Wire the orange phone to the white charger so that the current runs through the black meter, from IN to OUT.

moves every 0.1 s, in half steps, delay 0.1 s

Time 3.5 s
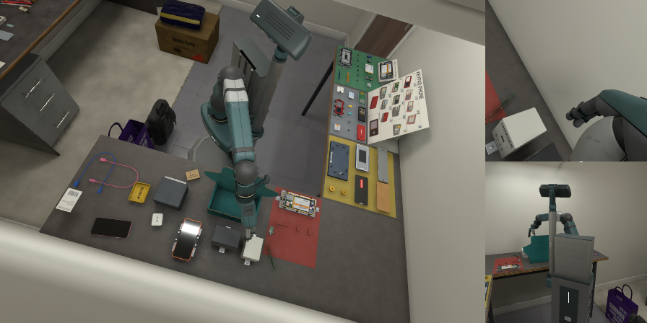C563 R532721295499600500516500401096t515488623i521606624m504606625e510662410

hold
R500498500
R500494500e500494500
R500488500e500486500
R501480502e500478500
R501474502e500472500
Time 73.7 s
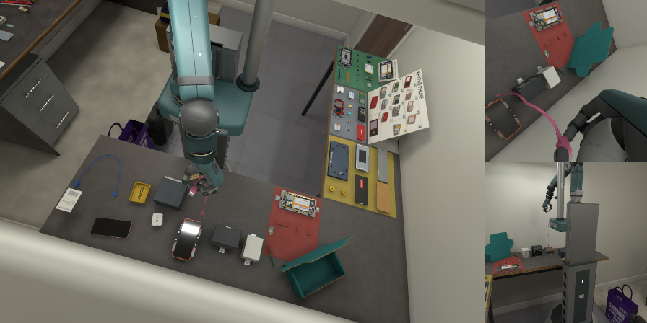C563 R492655302448579468585547478004t518533607i518559608m506545563e476553395

R604524531502468499500
R597528533504470499500
R585528534504474499500
R571526530502478499500
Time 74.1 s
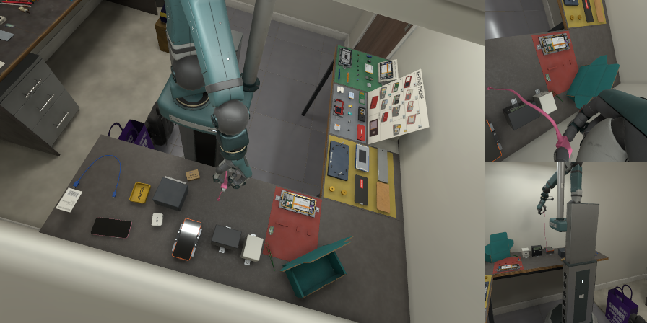C563 R511660308455580459588548498004t518533607i518559608m506545563e477553392

R555522526502482499500
R541518520502488499500
R527512515500492500500t501520488i504480486
Rt501516491i504483489m500500499
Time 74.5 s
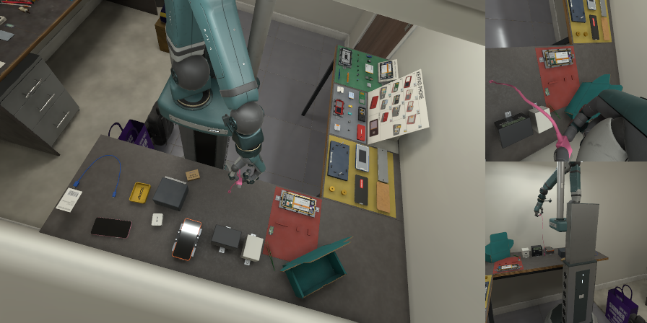C563 R519664312459580455587548507004t518533607i518559608m506545563e479553389

R507500504t500512493i502486491m500500498
Rt500509495i502489493m500500499
hold
R500500500500500500500m500500501
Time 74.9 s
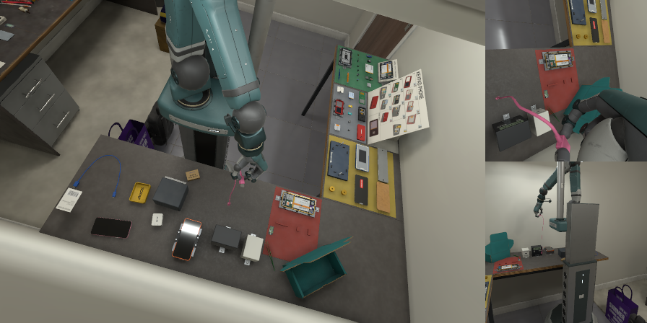C563 R520664312460580455587548507004t517533606i522559608m506545561e479553389

hold
hold
hold
hold
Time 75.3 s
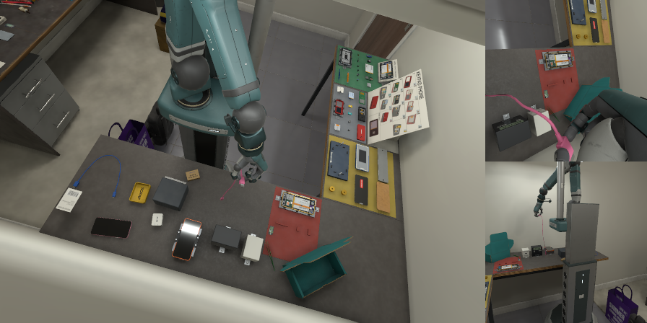C563 R520664312460580455587548507005t518533607i518559608m506545562e479553389

hold
hold
hold
hold
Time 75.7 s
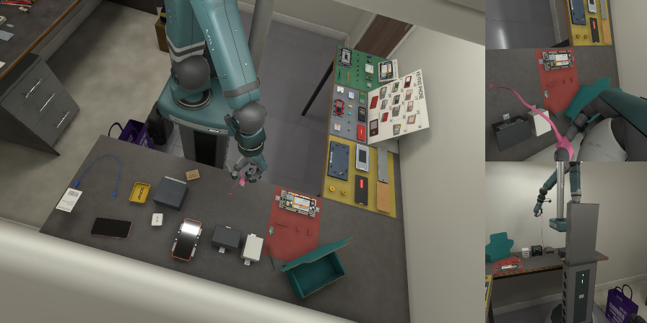C563 R520664312460580455587548507005t518533607i518559608m506545562e479553389

hold
hold
hold
hold
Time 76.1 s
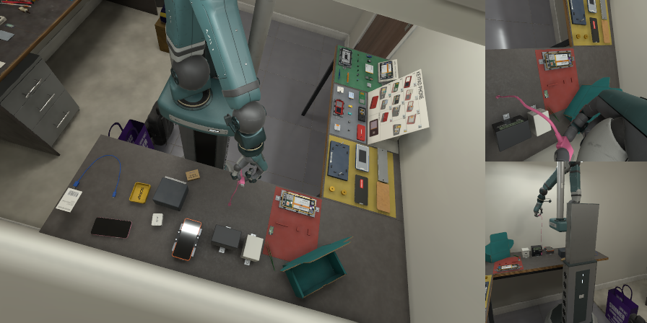C563 R520664312460580455587548507005t518533607i518559608m506545562e479553389

hold
hold
hold
hold
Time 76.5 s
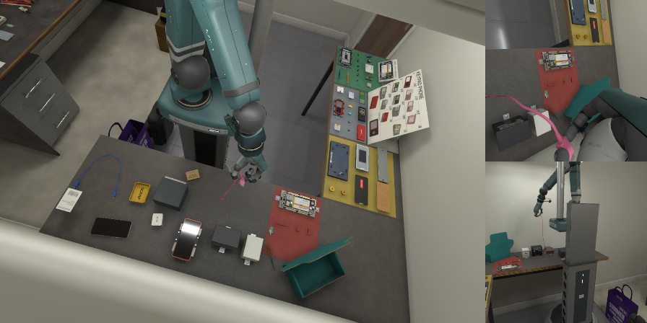C563 R520664312460580455587548507005t518533607i518559608m506545562e479553389

hold
hold
hold
hold
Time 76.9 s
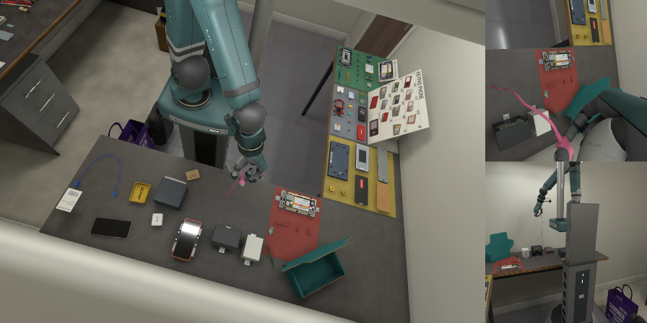C563 R520664312460580455587548507005t518533607i518559608m506545562e479553389

hold
hold
hold
hold
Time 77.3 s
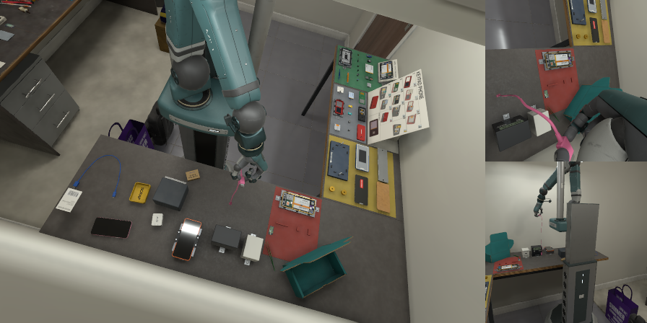C563 R520664312460580455587548507005t518533607i518559608m506545562e479553389

hold
hold
hold
hold
